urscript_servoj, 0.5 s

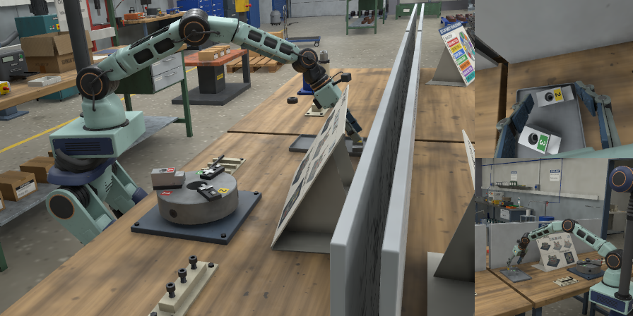R joints 0 61 15 57 -37 33 -143, 838 62 68, 56 -8 -82, -13 -99 1, 87. Torso joints 327. Base. Camera 702 -1385 540, -16 92 -35, 99 14 -7
servoj([-0.0071, 1.0669, 0.2590, 0.9965, -0.6540, 0.5772, -2.4901])
rq_move(95)
set_torso([0.327])
set_base([0.000, 0.000, 0.0000])

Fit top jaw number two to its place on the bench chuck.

servoj([-0.0089, 1.1296, 0.2594, 0.9489, -0.6561, 0.5638, -2.4938])
